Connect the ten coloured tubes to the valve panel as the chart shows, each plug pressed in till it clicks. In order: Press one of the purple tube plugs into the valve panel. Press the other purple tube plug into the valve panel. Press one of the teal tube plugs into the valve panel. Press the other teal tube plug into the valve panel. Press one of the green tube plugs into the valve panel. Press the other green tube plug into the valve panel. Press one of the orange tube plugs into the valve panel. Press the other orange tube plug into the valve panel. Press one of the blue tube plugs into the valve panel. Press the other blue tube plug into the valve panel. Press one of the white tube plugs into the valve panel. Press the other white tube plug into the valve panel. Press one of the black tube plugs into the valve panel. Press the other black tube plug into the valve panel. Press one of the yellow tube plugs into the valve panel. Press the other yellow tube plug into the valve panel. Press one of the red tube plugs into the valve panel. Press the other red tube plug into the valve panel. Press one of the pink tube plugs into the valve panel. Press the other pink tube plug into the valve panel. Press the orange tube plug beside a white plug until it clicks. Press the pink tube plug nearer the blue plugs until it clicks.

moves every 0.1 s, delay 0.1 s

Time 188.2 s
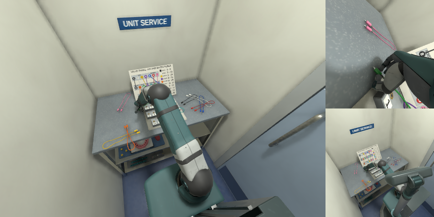C547 R446683414515598515429500571005t517532606i518561608m506544574e493572331 E481547

Rt500499500i500499499
Rt500501499i500498498m500500499
Rt501504498i501496497m500500497
Rt501506497i501495497
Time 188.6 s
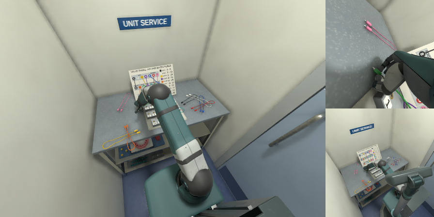C547 R446683414515598515429500571004t517532606i519558608m506544574e493572331 E481547

Rm500500497
Rt501506498i501495498m500500497
Rm500500497
Rm500500497
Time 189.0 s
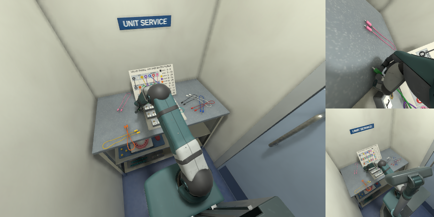C547 R446683414515598515429500571001t518534605i519557607m506544571e493572331 E481547

Ri500494498m500500497
R500498500t501507497i501493497m500500497
R500486500t501509496i501490496m500500497
R501471500t501510495m500500497
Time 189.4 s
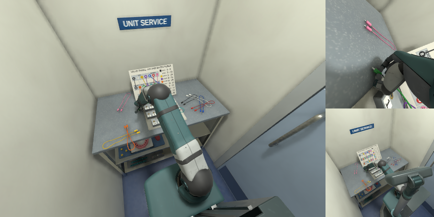C547 R446683414515598515429500571001t518535606i519557608m506544567e493572331 E481547

R503455499i501490495m500500497
R508444500501500499500t502511495m500501498
R516439500503499499500
R524440500505498498500
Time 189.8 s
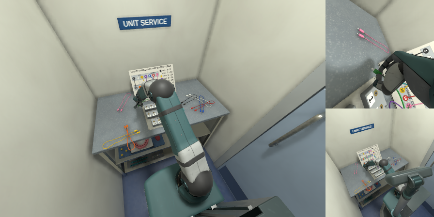C547 R448666414515598516429500571000t517535606i519556608m506544563e497562325 E481547

R529442501505498497500
R532445501505498496500
R539451501507498495500
R547460501509498494500
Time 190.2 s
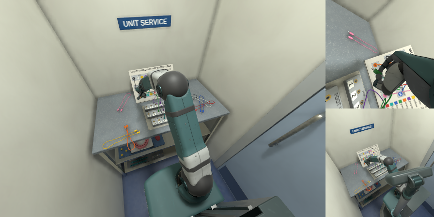C547 R459642414518595524427497569001t517535606i519556608m506545563e506549315 E481547

R556475502510498492500
R562490502511498491500
R565499502511499489500
R566501502511499489500
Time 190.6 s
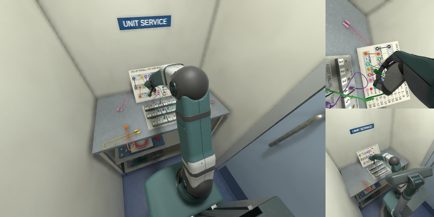C547 R480630415526589538425494566001t517535606i519556608m506545563e516541306 E481547

R566501502511500488500
R565503502511500487500
R562511502510501487500
R554521502508502489500
